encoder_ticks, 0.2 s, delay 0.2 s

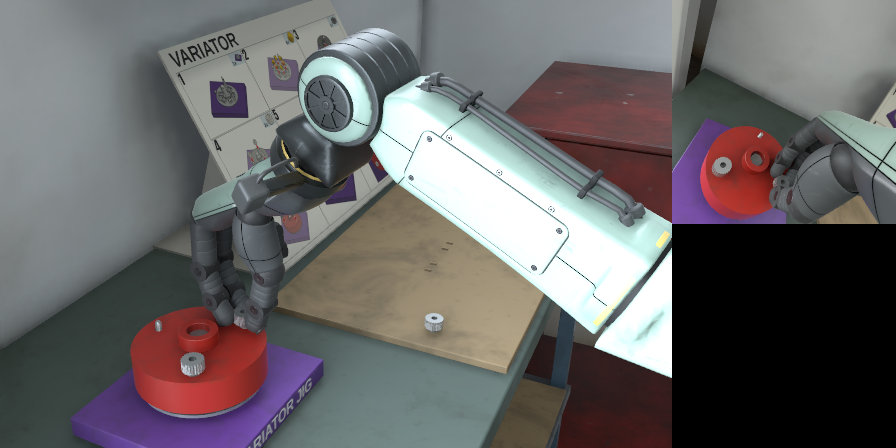R joints 6 6 108 -6 -78 9, 612 -52 893, 0 1 -100, 96 -26 0, 9, tips 19 42 148, 31 70 149, 7 72 150, -13 50 70. Torso joints 703. Camera 238 451 1278, 44 -79 -43, -88 -48 0
2111,2122,3272,1983,1164,2153,9,19,42,148,31,70,149,7,72,150,-13,50,70,703

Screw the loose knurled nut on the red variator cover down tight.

2012,2161,3222,1737,1048,2557,0,21,60,142,30,63,147,7,64,146,-14,52,67,704
